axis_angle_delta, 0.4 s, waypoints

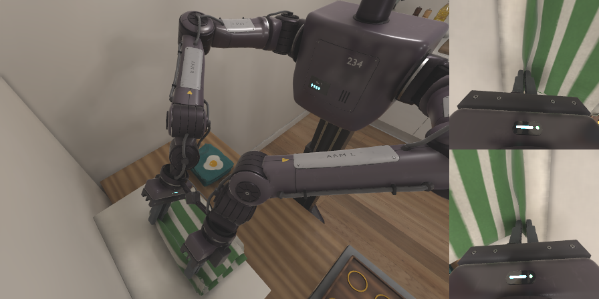R 700 -106 1183, 61 1 -80, 80 -1 61, 10. L 702 59 1184, 61 -2 -79, -79 1 -61, 3. Base. Camera 712 203 1725, -42 -51 -75, -75 66 -3

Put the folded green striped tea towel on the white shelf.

right position: 4.1 0.0 -0.4; rotation: -0.02 1.00 0.01 2.5; gripper: 0.6
left position: 4.0 0.1 -0.5; rotation: 0.06 1.00 -0.01 2.7; gripper: 0.0
base: 0.0 0.0 0.0
